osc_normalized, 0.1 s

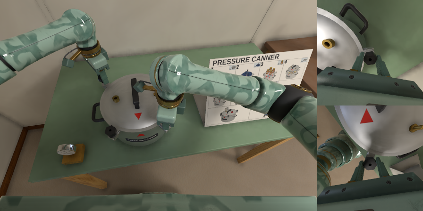R 359 -27 191, 0 0 -100, 98 -17 0, 35. L 553 224 190, 1 0 -100, 76 65 1, 35. Base. Head 0 56. Camera 130 0 620, 56 0 -83, 0 -100 0

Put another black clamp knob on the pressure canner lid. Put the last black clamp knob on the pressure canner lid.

[-0.001, 0.000, -0.020, 0.000, 0.000, 0.000, 1.00, -0.002, 0.001, -0.017, 0.000, 0.000, 0.000, 1.00, 0.000, 0.000, 0.000, 0.000, 0.000]
